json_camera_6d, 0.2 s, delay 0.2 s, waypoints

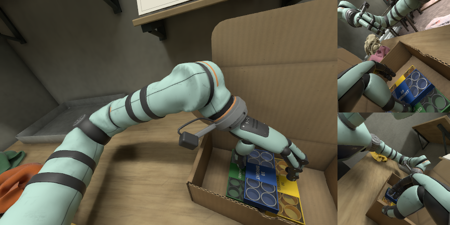R 263 97 89, -10 85 52, -87 -33 37, 26, tips 12 20 105, 18 59 105, 3 59 105. L 178 104 253, 33 80 49, -84 1 55, 63, tips 12 -1 105, 18 -77 106, 3 -77 106. Base. Head 31 12. Camera 1127, -22 -79 -56
{"right": {"position": [0.263, 0.097, 0.089], "rotation": [-0.484, 0.418, -0.769, -0.869, -0.330, 0.368], "gripper": 0.026, "thumb": [0.012, 0.020, 0.105], "index": [0.018, 0.059, 0.105], "middle": [0.003, 0.059, 0.105]}, "left": {"position": [0.178, 0.104, 0.253], "rotation": [-0.438, 0.594, -0.674, -0.836, 0.007, 0.549], "gripper": 0.063, "thumb": [0.012, -0.001, 0.105], "index": [0.018, -0.077, 0.106], "middle": [0.003, -0.077, 0.106]}, "base": [0.000, 0.000, 0.000], "head": [0.533, 0.216]}

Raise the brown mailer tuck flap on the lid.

{"right": {"position": [0.262, 0.097, 0.089], "rotation": [-0.484, 0.418, -0.769, -0.869, -0.330, 0.368], "gripper": 0.027, "thumb": [0.012, 0.020, 0.104], "index": [0.018, 0.059, 0.105], "middle": [0.003, 0.059, 0.105]}, "left": {"position": [0.177, 0.103, 0.254], "rotation": [-0.438, 0.594, -0.674, -0.836, 0.006, 0.549], "gripper": 0.063, "thumb": [0.012, -0.002, 0.105], "index": [0.018, -0.077, 0.106], "middle": [0.004, -0.078, 0.106]}, "base": [0.000, 0.000, -0.001], "head": [0.532, 0.217]}
